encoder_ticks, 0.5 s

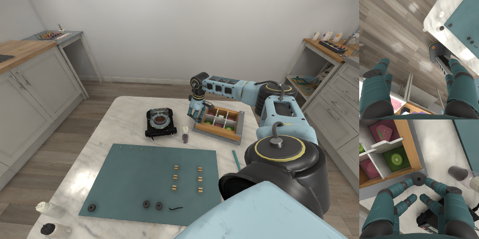R joints 55 73 -67 76 -97 77 85, 464 -507 96, 0 0 -100, -13 99 0, 19, tips 18 -17 131, 19 17 131, -19 9 129, -19 -12 129. L joints 169 69 -135 102 121 -116 109, 359 370 475, 0 0 -100, -19 -98 0, 112, tips 19 66 131, 19 -66 131, -19 -66 131, -19 66 131. Torso joints 810. Base. Head -43 46. Camera 113 -56 652, 51 -48 -72, -68 -73 0
2678,2875,1283,2913,945,2927,3011,19,18,-17,131,19,17,131,-19,9,129,-19,-12,129,3976,2828,516,3212,3421,734,3289,112,19,66,131,19,-66,131,-19,-66,131,-19,66,131,810,0,0,2048,1559,2566

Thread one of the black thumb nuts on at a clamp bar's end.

2644,2901,1311,2906,954,2919,3787,3,18,-6,128,20,2,125,-19,2,126,-19,-5,126,3977,2829,515,3212,3421,733,3289,112,19,66,131,19,-66,131,-19,-66,131,-19,66,131,810,0,0,2048,1559,2566
